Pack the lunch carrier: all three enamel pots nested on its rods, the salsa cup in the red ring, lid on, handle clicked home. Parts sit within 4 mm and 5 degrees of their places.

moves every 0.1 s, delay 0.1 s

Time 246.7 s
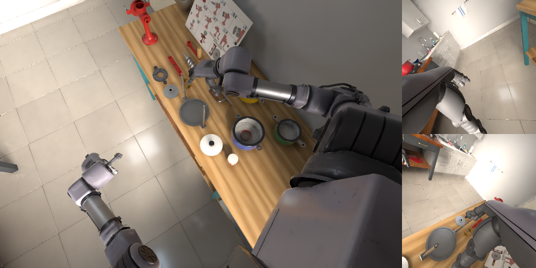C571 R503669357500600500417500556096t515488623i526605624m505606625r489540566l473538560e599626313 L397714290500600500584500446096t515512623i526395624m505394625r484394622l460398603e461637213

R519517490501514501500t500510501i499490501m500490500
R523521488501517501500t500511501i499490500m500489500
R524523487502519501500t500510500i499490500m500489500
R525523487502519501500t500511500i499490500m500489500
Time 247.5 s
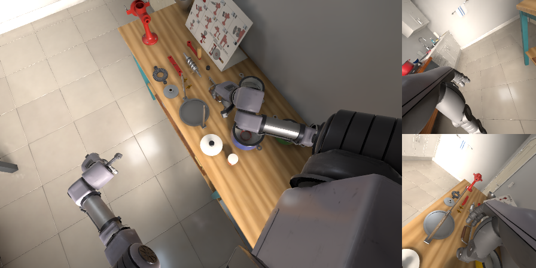C571 R522686348498600505454495588057t515512625i524584626m505585625r489540566l473538559e607634287 L397714290500600500584500446096t515512623i526395624m505394625r484394622l460398603e461637213

R525523487501519500500t500512498i499493499m500493499r500500499
R525523488502519500500t502530494i499484498m500486497r500500497l500500498
R525522487502519500500t500498500i500501500m500501500r500501500l500500501
R524522487502519500500i501506500m500505501r500500501
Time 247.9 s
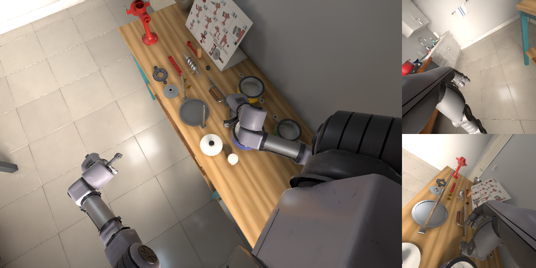C571 R532696343499600508481492598030t516529622i523574625m505575624r489540564l473538558e606637272 L397714290500600500584500446096t515512623i526395624m505394625r484394622l460398603e461637213

R525523487502519499500i501508501r500500502
R525524487502520499500
R525523488502520499500
R525522488502519500500
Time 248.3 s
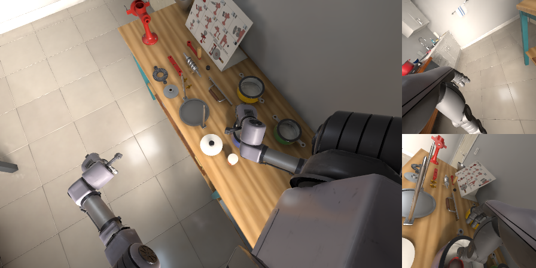C571 R543705337502599510509490599056t515511624i524582626m505582625r489540566l473538560e604639261 L397714290500600500584500446096t515512623i526395624m505394625r484394622l460398603e461637213

R525522488502519500500
R524522488502518500500
R518517490502515499500
R514513493501511499500
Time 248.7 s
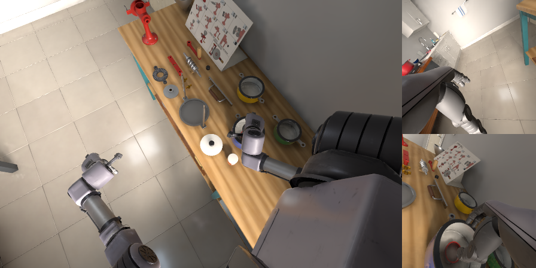C571 R554715332505599513537486592056t515511624i524582626m505582625r489540566l473538560e601640254 L397714290500600500584500446096t515512623i526395624m505394625r484394622l460398603e461637213

R507507496500506500500
hold
hold
hold
R500510501
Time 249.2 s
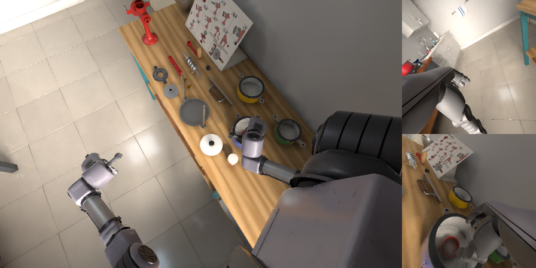C571 R556717331506599513542486590056t515511624i524582626m505582625r489540566l473538560e600641253 L397714290500600500584500446096t515512623i526395624m505394625r484394622l460398603e461637213

R500521501
R499527500
R500529500
R500527501
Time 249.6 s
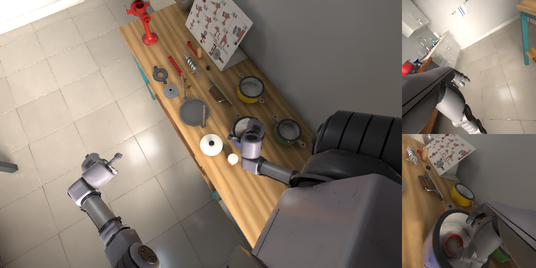C571 R556725331506599513542486590056t515511624i524582626m505582625r489540566l473538560e596643254 L397714290500600500584500446096t515512623i526395624m505394625r484394622l460398603e461637213

R500523501
R500513500
R500505500
hold
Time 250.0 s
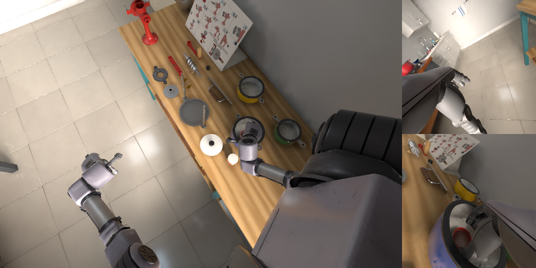C571 R556733331506599513542486590056t515511624i524582626m505582625r489540566l473538560e593645256 L397714290500600500584500446096t515512623i526395624m505394625r484394622l460398603e461637213

hold
Rt499493500i501508500m500509500
Rt498484501i501507501m500520500
Rt497478499i502520498m500520500
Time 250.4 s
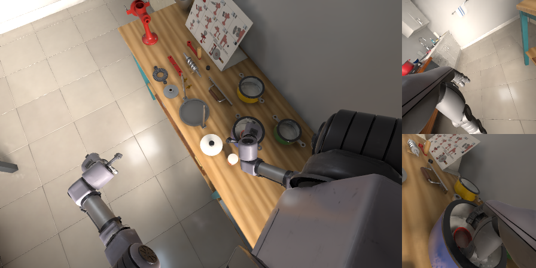C571 R556733331506599513542486590064t515508624i524586626m505587625r489540566l473538560e593645256 L397714290500600500584500446096t515512623i526395624m505394625r484394622l460398603e461637213

Rt497475494i502520496m500520498
Rt497476491i502520495m500520496
Rt498483491i502519492m500520494
Rt498484492i502519491m500520493
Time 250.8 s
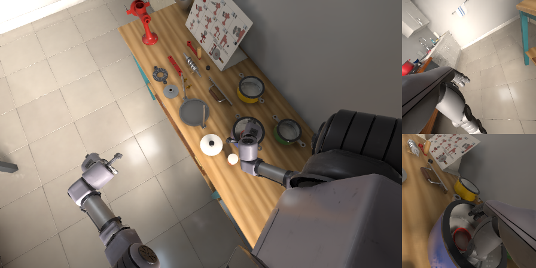C571 R556733331506599513542486590096t511485622i526610622m505608625r489540566l473538560e593645256 L397714290500600500584500446096t515512623i526395624m505394625r484394622l460398603e461637213

Ri502517490m500520493
Rt500484492i502516489m500520492
Ri502514490m500520491
Rt500482491i501510493m500520491
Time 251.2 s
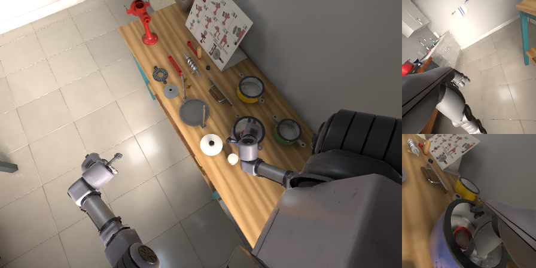C571 R556733331506599512542486590096t510489623i527620618m505616624r489540566l473538560e593645256 L397714290500600500584500446096t515512623i526395624m505394625r484394622l460398603e461637213

Ri501507495m500520490
hold
Rt500480491i501507494m500516492
R500493500t500478490m500519489
R499480500m500519489
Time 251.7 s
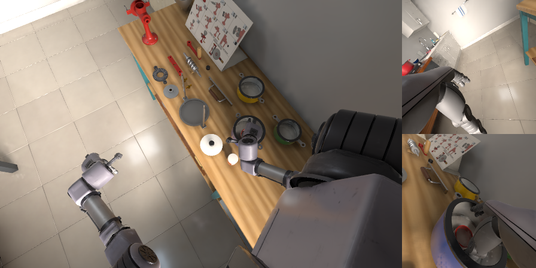C571 R556733331506599512542486590096t510491623i528622616m505622623r489540566l473538560e593645256 L397714290500600500584500446096t515512623i526395624m505394625r484394622l460398603e461637213

R496466504m500519489
R492456511
R487450517
R484451520
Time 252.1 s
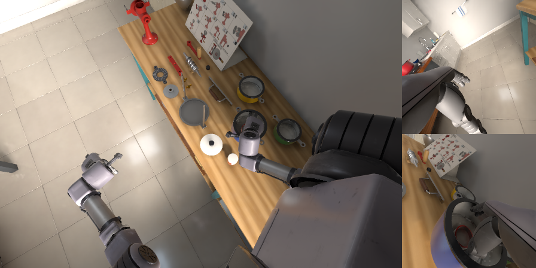C571 R554718334506599512542486590096t510491623i528622617m505624623r489540566l473538560e597643256 L397714290500600500584500446096t515512623i526395624m505394625r484394622l460398603e461637213

R481453523
R480453525
R478454526500499500500
R478455527
